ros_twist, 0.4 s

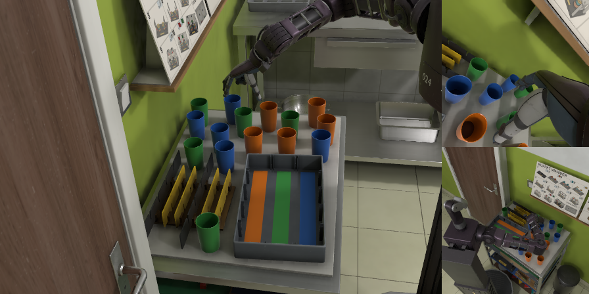R 415 -434 207, 1 0 -100, 79 -61 0, 81, tips 13 -11 103, 20 89 104, 5 90 105, -8 34 56, -18 33 50. Base. Camera 748 787 934, -17 -80 -58, -96 25 -7

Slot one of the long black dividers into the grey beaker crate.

twist: {linear: {x: 0.001, y: 0.000, z: 0.000}, angular: {x: 0.00, y: 0.00, z: 0.00}}
gripper: {position: 0.081}
thumb: {thumb_x: 0.000, thumb_y: 0.000, thumb_z: 0.000}
index: {index_x: 0.000, index_y: 0.000, index_z: 0.000}
middle: {middle_x: 0.000, middle_y: 0.000, middle_z: 0.000}
ring: {ring_x: 0.000, ring_y: 0.000, ring_z: 0.000}
little: {little_x: 0.000, little_y: 0.000, little_z: 0.000}
cmd_vel: {linear: {x: 0.034, y: 0.072}, angular: {z: 0.397}}
